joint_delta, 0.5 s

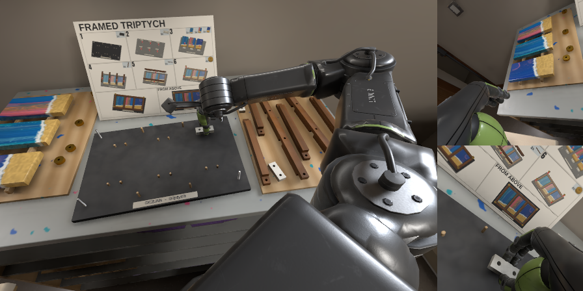R joints 83 70 -93 125 -134 82 -89, 445 -318 38, 0 1 -100, 86 -50 -1, 17, tips 15 32 124, 24 64 125, 6 64 125, -10 43 56, -22 42 51. L joints 91 69 -64 124 75 -90 52, 438 273 215, 1 0 -100, -100 0 -1, 96, tips 15 12 123, 21 -106 124, 4 -106 125, -13 -107 122, -28 -104 102. Torso joints 377. Base. Head -41 50. Camera 79 -51 492, 48 -43 -77, -66 -75 0

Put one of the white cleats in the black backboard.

R484497492495481488510485t501515496i499493498m500494498r500500500l500500500 B500500500 E500500
